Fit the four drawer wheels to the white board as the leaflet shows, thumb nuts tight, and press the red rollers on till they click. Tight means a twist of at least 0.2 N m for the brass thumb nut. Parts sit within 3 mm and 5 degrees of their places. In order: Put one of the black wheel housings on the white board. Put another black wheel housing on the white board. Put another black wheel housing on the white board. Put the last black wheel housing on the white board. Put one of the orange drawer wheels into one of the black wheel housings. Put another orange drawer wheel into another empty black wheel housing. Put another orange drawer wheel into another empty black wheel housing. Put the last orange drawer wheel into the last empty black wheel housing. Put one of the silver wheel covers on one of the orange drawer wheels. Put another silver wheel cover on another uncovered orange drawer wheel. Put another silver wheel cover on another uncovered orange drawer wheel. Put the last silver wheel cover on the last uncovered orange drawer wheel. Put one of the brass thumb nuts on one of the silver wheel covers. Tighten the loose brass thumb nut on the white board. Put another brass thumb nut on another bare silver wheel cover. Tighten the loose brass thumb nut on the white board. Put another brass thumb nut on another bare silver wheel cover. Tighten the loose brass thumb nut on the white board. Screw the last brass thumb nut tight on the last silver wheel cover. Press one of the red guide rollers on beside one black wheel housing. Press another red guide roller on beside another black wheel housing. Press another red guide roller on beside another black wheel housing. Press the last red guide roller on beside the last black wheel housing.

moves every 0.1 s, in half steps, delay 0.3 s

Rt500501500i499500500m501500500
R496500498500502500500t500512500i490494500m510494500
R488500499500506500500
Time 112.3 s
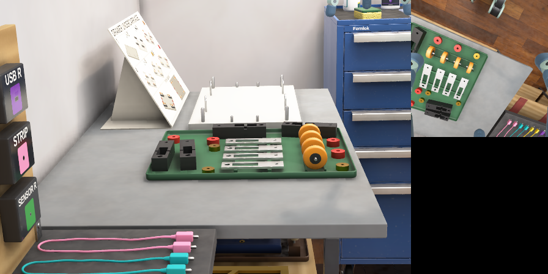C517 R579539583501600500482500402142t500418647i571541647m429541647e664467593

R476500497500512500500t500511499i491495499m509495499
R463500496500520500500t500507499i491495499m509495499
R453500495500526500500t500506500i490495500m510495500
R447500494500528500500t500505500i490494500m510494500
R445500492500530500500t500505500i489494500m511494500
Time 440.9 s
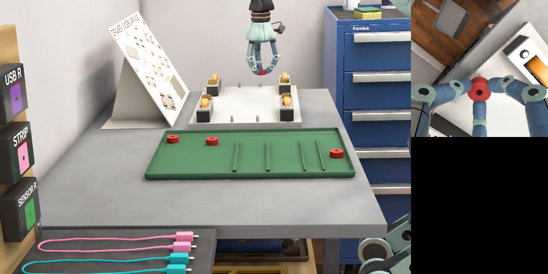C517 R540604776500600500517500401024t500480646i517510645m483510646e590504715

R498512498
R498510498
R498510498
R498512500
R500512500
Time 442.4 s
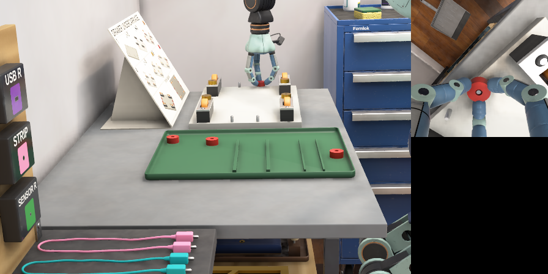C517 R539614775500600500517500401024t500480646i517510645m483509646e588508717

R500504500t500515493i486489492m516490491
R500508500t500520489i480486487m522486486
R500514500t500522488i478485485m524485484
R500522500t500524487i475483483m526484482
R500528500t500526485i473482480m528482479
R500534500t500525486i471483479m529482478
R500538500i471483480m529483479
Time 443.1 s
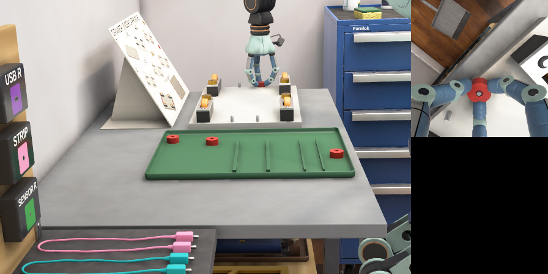C517 R539614775500600500516500401022t500481645i516510645m484510645e588509717

hold
hold
R502524500
R502514500
R502506500
R502500500
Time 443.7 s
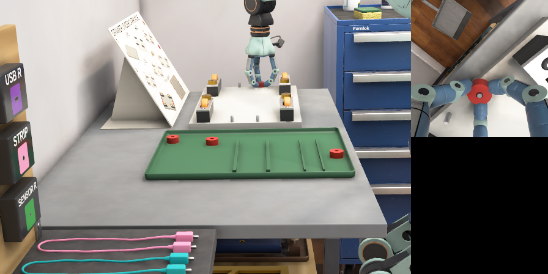C517 R539615776499600501517501401021t500482645i516511644m485510644e587509718

R502496500
R502494500
hold
hold
R500500500
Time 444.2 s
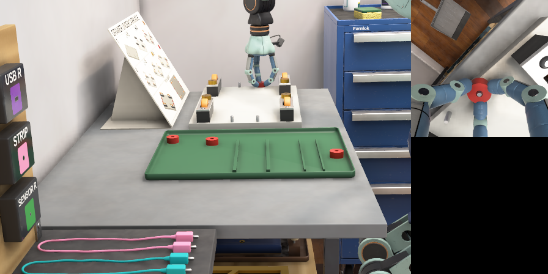C517 R539615775500600500517500401022t500481645i516510645m484510645e587509717

hold
hold
hold
Rt500516492i482489489m519488489
Rt500503499i497498499m504498499
Rt500498500i501501500m499501500
Rt500496500i503502500m497502500
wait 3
Rt500498501i502500501m498501501
R500494500i503501501m497501501
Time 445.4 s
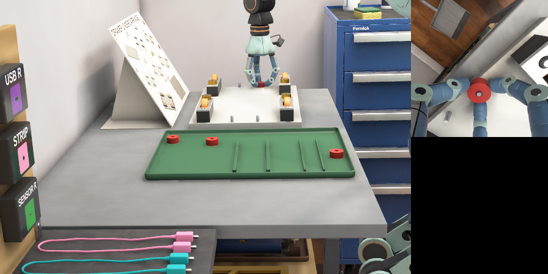C517 R539615775500600500517500401029t500477646i519512645m481512645e587509717

R500484500t500498501
R500470500t500498500i502501501m498500501
R500456500i502500501m498500501
R503448494500502500500t500499500
R506446477500506500500
R509454451500512500500t500501500i498499499m503498499
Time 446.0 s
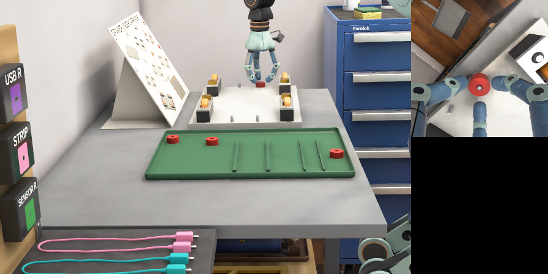C517 R539610775500600500517500401035t500474646i522513646m478513646e588507717

R512472420500520500500t500507498i491495496m510495496
R517486396498526500500t500502500i497498499m504498499
R521496379498530500500t500499501i501501501m498501501
R522500369498530498500t500497501
R524500363498530498500m496502501
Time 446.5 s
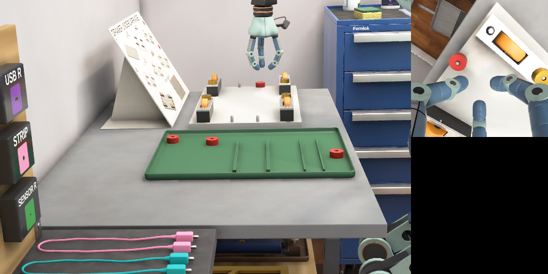C517 R541599762500600501505501400027t500477646i518511645m482510645e593496707

R522500365498528500500
R522500365498526500500
R524500365498524498500
R522500365498522498500
R522500367498518500500
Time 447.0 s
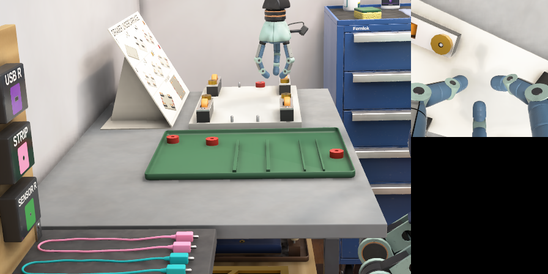C517 R547598726499600501477501403034t500475646i521512646m478512646e601482688

R522500365498516500500
R522500363498514500500
R520500365496512500500
R522500363496508498500
R520500361498506498500
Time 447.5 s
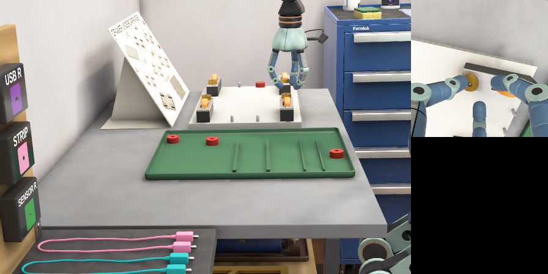C517 R554598690500600501460501408034t500475646i521513646m478512646e611474674

R518500363498506500500
R520500363496506500500
R524504363496506498500
R524514363496506498500
R524526363496506500500
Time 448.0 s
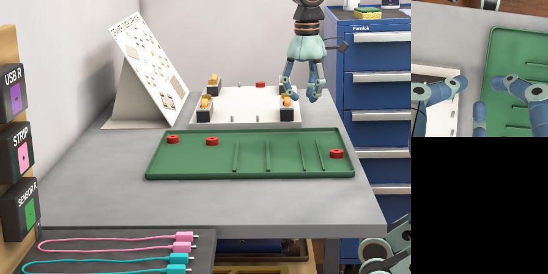C517 R559598653500600501453501412034t500475646i521513646m478512646e617471667

R522538365498508500500
R519544377498508498500
R515546398496508498500
R510538427496506500500
R506524457498504500500
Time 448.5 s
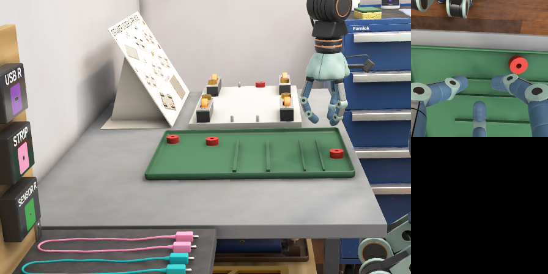C517 R566605618500600501447501415034t500475646i521513646m478512646e610474657

R502512484
hold
hold
R498502500
R498506500
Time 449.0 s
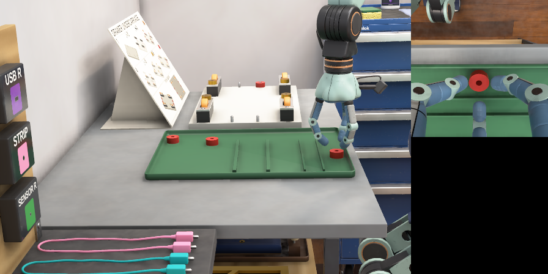C517 R568612604500600501443500418034t500475646i521513646m478512646e602480645

R498514500
R500520500
R500520500
R500514500
R500510500
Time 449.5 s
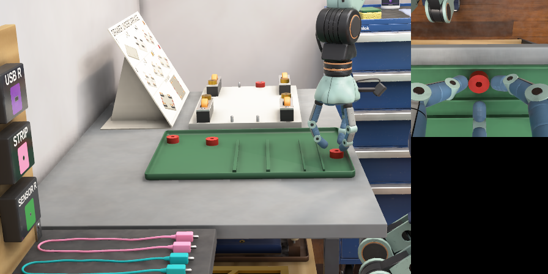C517 R568614605500600500443500417034t500475646i521513646m478512646e601481645

R500508500
R500506500
hold
hold
R500500500
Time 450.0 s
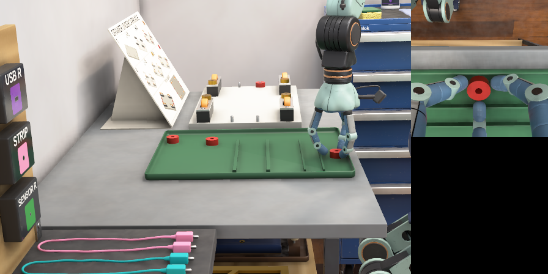C517 R568617604500600500444500417034t500475646i521513646m478512646e599482643

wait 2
Rt500505500i496498500m504498500
hold
Rt500505500i496497500m504498500
Rt500502499i498498499m502499499
Rt500506497i492495496m508495496
Rt500510495i487492493m513492493
Rt500511495i486492493m513492493
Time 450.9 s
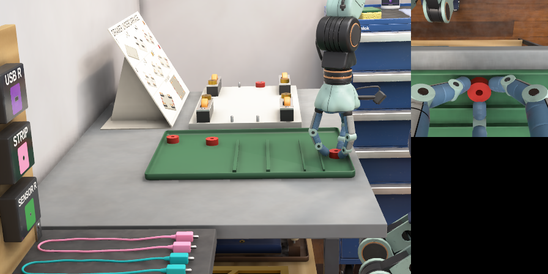C517 R568617604500600500444500417027t500479647i518511647m481511647e599483643

hold
Rt500508497i490494495m510494496
Ri491494496m509494496
hold
R500494500
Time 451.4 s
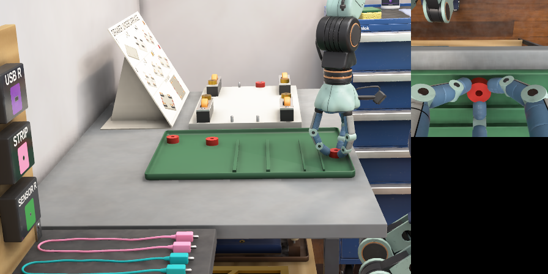C517 R568617604500600500444500417023t500480646i517510646m483510645e599483643

R500484500
R495470507500504500500
R488458519500512500500
R474450543500526500500
R461450568500540500500
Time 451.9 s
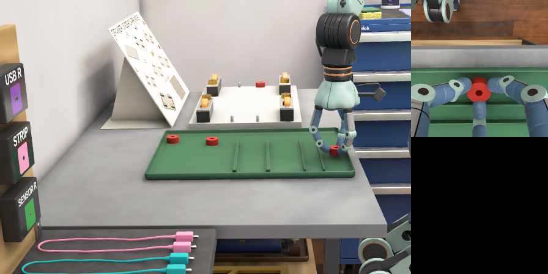C517 R568615605500600500443500418024t500480646i517510646m483510646e600482643

R449452590500552500500
R440454601500560500500i490494495
R437462607500564500500t500510496i488493494m511493494
R437478609502564500500t500511495i487492493m513492493
R435492609502564500500t500512495i486491493m514491493
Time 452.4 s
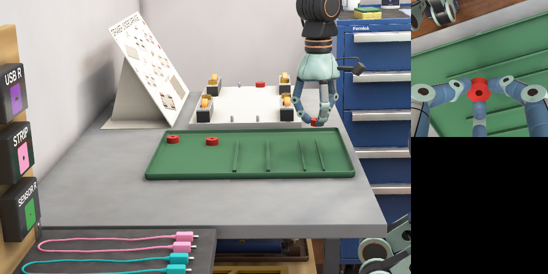C517 R558602621500600499419500442024t500480646i517510646m483510646e606476655

R435500611502562500500i486491492m513491493
R437502607502560500500
R439500607502558500500
R446502596502550500500
R456502575502540500500
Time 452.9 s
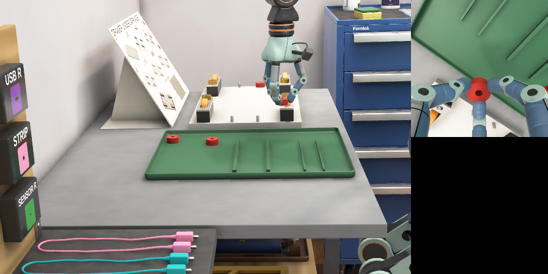C517 R541597650500600499400500497023t500480646i517510646m483510645e605476664

R469516550502526502500
R484540524502512502500t500510496i489493495m511493495
R495542509t500509497i491494496m509494496
R498524502500502500500t500508497i492494496m508494496
hold
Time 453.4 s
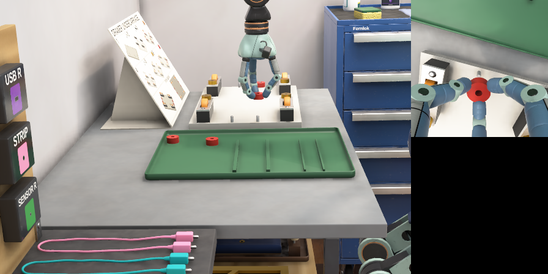C517 R530600670500600500406500533023t500480646i516510645m483509645e597481669

hold
hold
R500502500
R500506500
R502510502
R502512502
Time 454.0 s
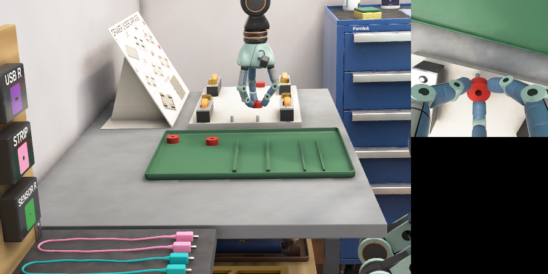C517 R529604671500600500406500535024t500480646i517510646m483510646e593483670

R502512502
R500512500
R500512500
R500512500
R500510502
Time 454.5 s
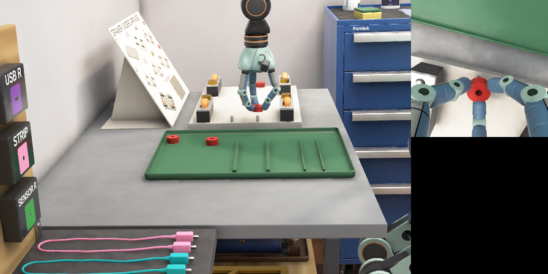C517 R530607671500600500406500535024t500480646i517510646m483510646e592484670

R500510500
R500512500
R500512500
R500510500
R500510500
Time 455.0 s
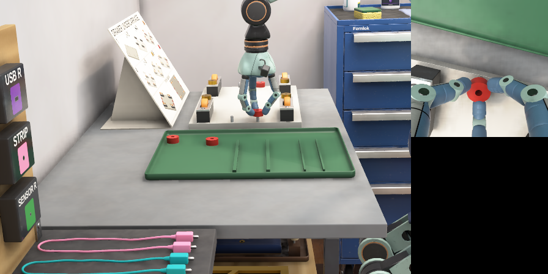C517 R530610671500600500406500535024t500480646i517510646m483510646e590485670

R500512500
R500510500
hold
hold
R500502500
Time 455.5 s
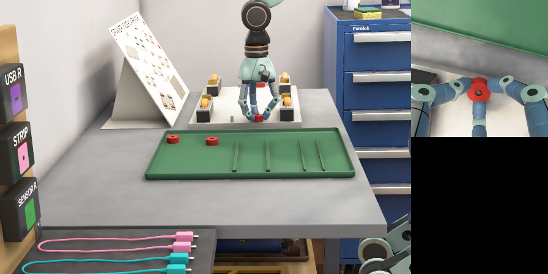C517 R530613671500600500406500535024t500480646i517510646m483510646e589486670

Rt500514493i486490492m514490492
R500506500t500519490i480487487m520487488
R500510500t500521488i477485484m523485484
R500512500t500520489i479485486m522486486
R500516500t500522488i476484484m524484484
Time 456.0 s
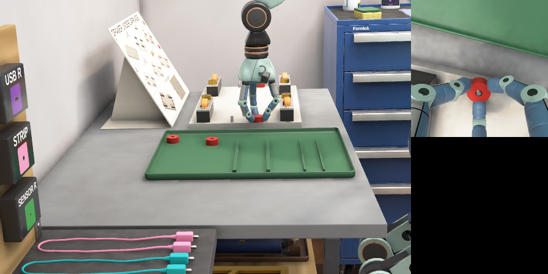C517 R530614671500600500406500535023t500480646i517510646m483509646e588487670

R500520500t500524486i474482481m527483481
R500520500t500525486i472482480m528482480
R500520498i471483479m529483479
hold
R500514500
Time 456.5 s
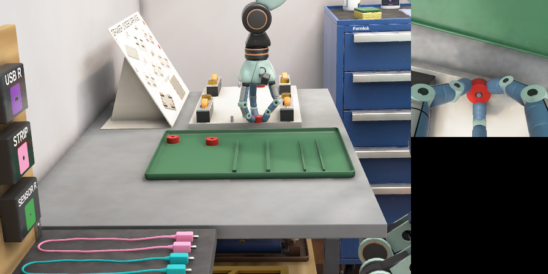C517 R530615671500600500406500535022t500481645i516510644m484509644e588487670

R500508500
R500504500
R500500500
R500498500
R500498498
Rt500519491i477485485m523486485
R500498500t500518491i478486486m522486486
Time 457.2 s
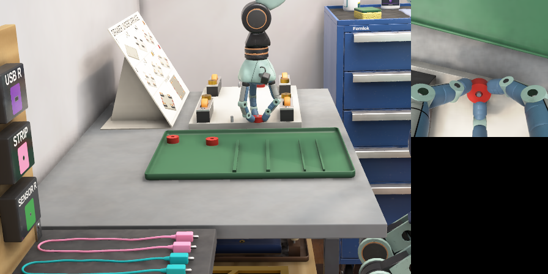C517 R530614671500600500406500535022t500481645i515510645m484510645e588487670

Rt500521489i475484483m525485483
Rt500524487i472483480m528483480
Rt500522488i473484481m527484481
R500496498t500525486i471482478m529483478
hold
hold
R500500500t500524486
hold
hold
hold
Rt500515493i481488489m519489489
Rt500503499i496498499m504498499
Rt500498500i501501500m499501500
Rt500497500i503502500m497502500
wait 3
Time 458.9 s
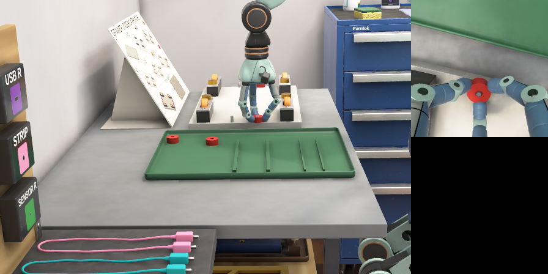C517 R530614671500600500406500535025t500479646i517511646m482511646e588487670

Rt500498500i502501500m498501500
R500496500t500497501i503501501m497501501
R500484500t500497501i503501501
R500470500
R500456500i502500500
R497448494t500499500
R488446485500502500500i501500500
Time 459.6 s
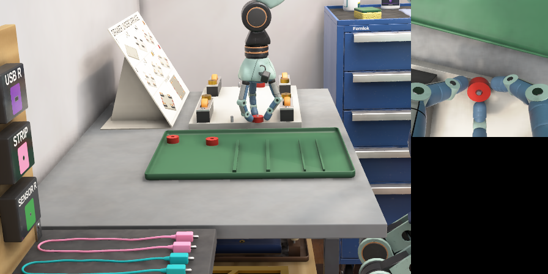C517 R530613671500600500406500535034t500475646i521513646m478513646e589486670

R473454471500506500500
R457472450500508498500
R443492434500512498500
R431510421500514500500
R427526415498516502500
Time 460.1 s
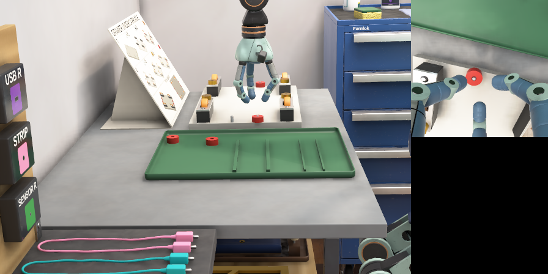C517 R527600668500600500407500537036t500474646i523513646m478513646e594482669

R427538415498518502500
R434546425500518502500
R445548439500514502500
R463540456498510502500
R479524476498506502500
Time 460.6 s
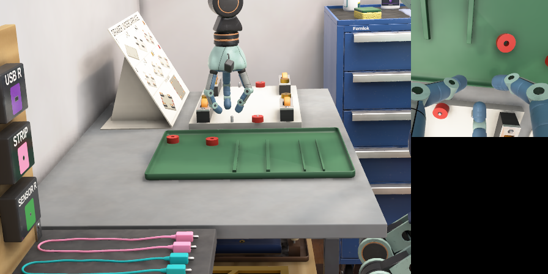C517 R509603647501600500413501549036t500474646i523513646m478513646e581493660

R491510491
R498504498
hold
hold
hold
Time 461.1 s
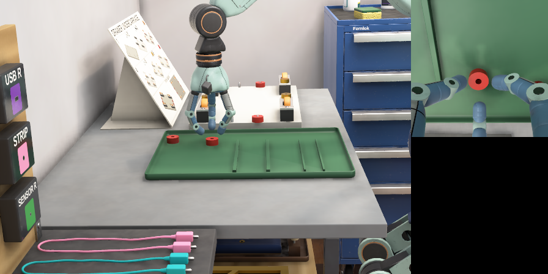C517 R500612637500600500417500556036t500474646i523513646m478513646e572504655

R500504500
R500508500
R502514498
R504520498
R502522498
R500518500
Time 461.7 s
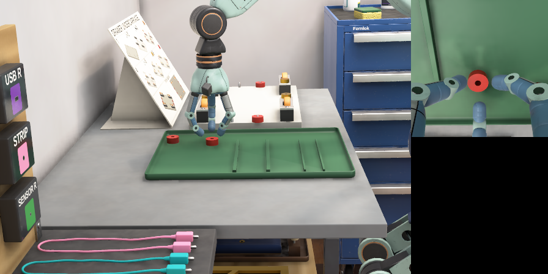C517 R500613637500600500417500556036t500474646i523513646m478513646e572504655

R500510500
R500506500
hold
hold
Rt500504500i496498500m503498500
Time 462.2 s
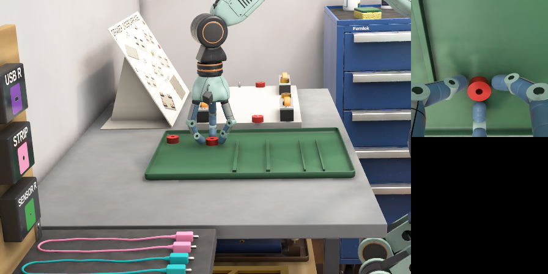C517 R500617637500600500417500556036t500474646i523513646m478513646e570506654

hold
Rt500504500m504498500
Rt500504500i496498500m504498500
Rt500500501i500499500m500499500
Rt500504498i494496497m506496497
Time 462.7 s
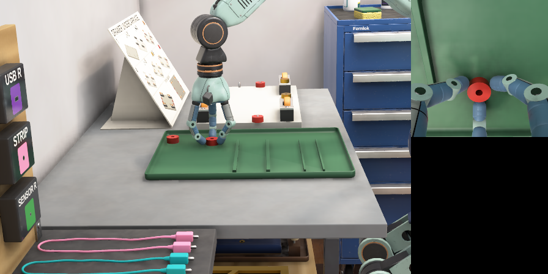C517 R500618637500600500417500556031t500476646i520512646m480512646e570506654

Rt500509496i488493494m512493494
Rt500513494i484492492m516492492
Ri486493493
Rt500511495m514492493
hold
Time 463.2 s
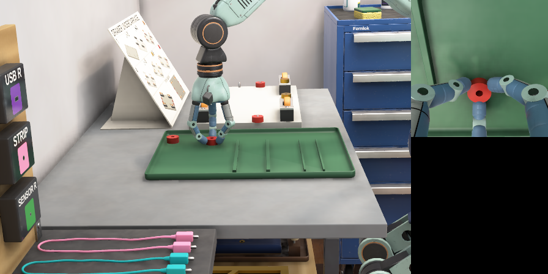C517 R500618637500600500417500556024t500480646i517509645m483510646e570506654

hold
R506488517
R514476537
R523462566
R532454591
R540450608500502498500
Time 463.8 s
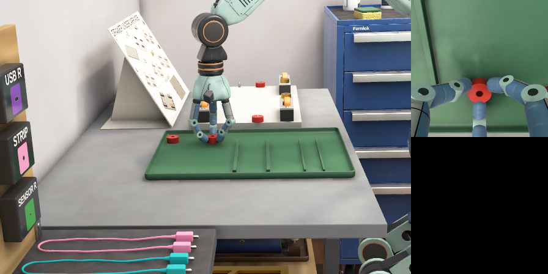C517 R501616639500600500417500556023t500481645i517510645m483510646e571505655

R542450612
R536454595
R526462572502502500500
R515496543
R506530519
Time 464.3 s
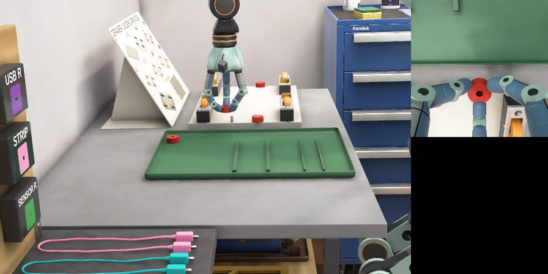C517 R511603665500600499418500557023t500481645i517510645m483510646e581492666

R501530506
R500512500
hold
hold
hold
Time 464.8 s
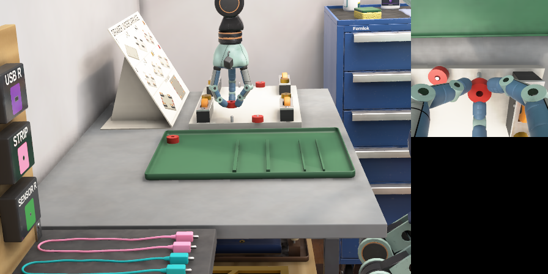C517 R513605673500600500418500557023t500481645i517510645m483510646e584490670

R500504500
R500510500
R500512498
R500512498
R500510498
R500510498
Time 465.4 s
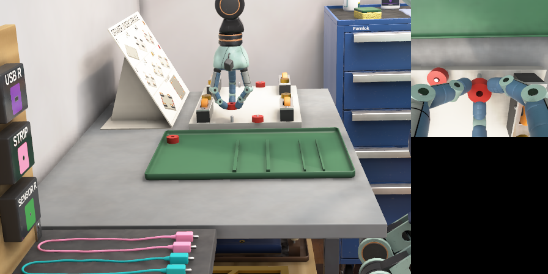C517 R514606673500600500418500557023t500481645i517510645m483510646e583491670

R500512500i486494493
R500512500
R500512500
R500512500
R500512500
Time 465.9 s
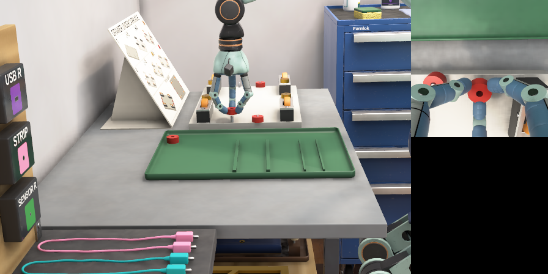C517 R514609673500600500418500557023t500481645i517510645m483510646e582492670

R500510500
R500510500
R500512500
R500512500
hold
